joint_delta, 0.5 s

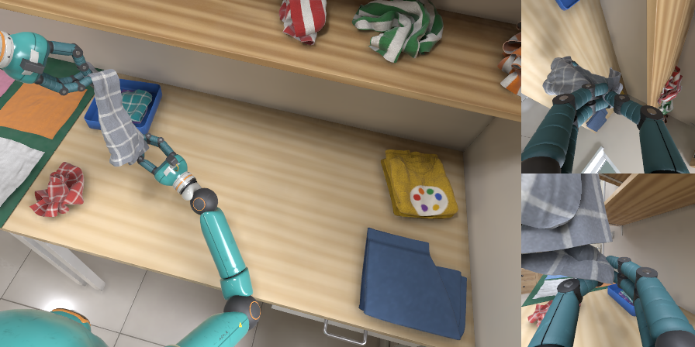R joints 63 36 -18 100 106 -26 36, 614 8 1047, 42 88 23, 89 -45 8, 0, tips 0 -4 146, 12 4 147, -12 3 147. L joints 152 58 -70 74 -76 84 26, 572 49 1310, 57 -40 -72, 62 -36 69, 0, tips 0 4 142, 12 -7 145, -12 -6 144. Torso joints 381. Base. Camera 111 -402 1842, 53 8 -84, 25 -97 6

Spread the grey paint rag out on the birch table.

R585650422547358491696500t500530480i500475484m500476486 L437591523574538478505500t500479486i500517491m500516491
